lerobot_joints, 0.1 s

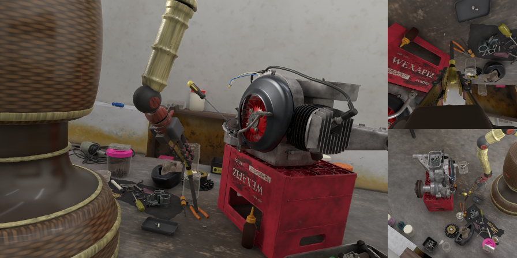R joints 31 68 55 73 -24 -56 153, 479 -159 253, 67 -1 -74, -21 96 -20, 21. Torso joints 7. Camera -237 -807 538, 74 65 -18, 67 -74 10
{"j1.pos": 31.0, "j2.pos": 67.6, "j3.pos": 54.7, "j4.pos": 73.3, "j5.pos": -24.1, "j6.pos": -56.4, "j7.pos": 153.3, "grip.pos": 16, "t1.pos": 7.3}

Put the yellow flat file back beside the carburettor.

{"j1.pos": 33.9, "j2.pos": 66.5, "j3.pos": 53.6, "j4.pos": 74.3, "j5.pos": -34.5, "j6.pos": -53.3, "j7.pos": 150.1, "grip.pos": 0, "t1.pos": 7.4}
